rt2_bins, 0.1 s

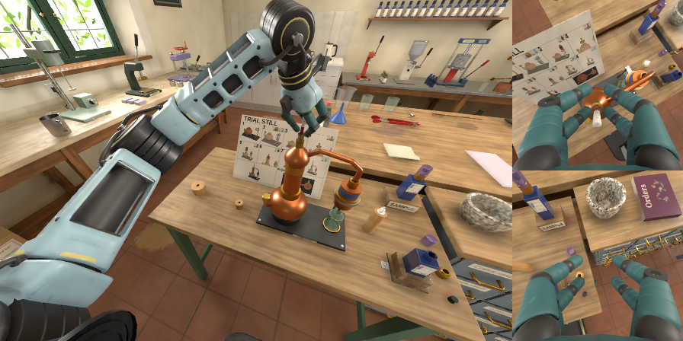R 449 -539 228, 54 -19 -82, -34 -94 0, 39, tips 19 -28 131, 19 28 131, -19 28 131, -19 -28 131. L 563 9 386, 41 -28 -87, -56 -83 0, 15, tips 19 16 131, 19 -16 131, -19 -17 131, -19 16 131. Base. Head 16 41. Camera 134 21 588, 72 21 -66, 27 -96 0

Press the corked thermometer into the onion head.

0 128 128 128 128 128 128 165 128 128 128 128 128 128 128 128 128 128 128 128 128 128 136 128 128 128 220 128 128 128 128 128 128 128 128 128 128 128 128 128 128 128 128 128
